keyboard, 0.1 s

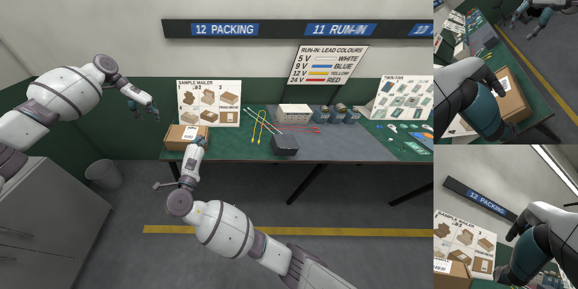R -73 461 429, 16 48 86, 28 -86 43, 38, tips 21 18 153, 22 98 155, 8 54 93. L -340 430 594, -1 100 -1, -100 0 6, 38, tips 21 -18 153, 21 -98 154, 9 -55 93. Base. Head 0 46. Camera 647, 0 72 69, 100 0 0

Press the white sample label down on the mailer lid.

esc
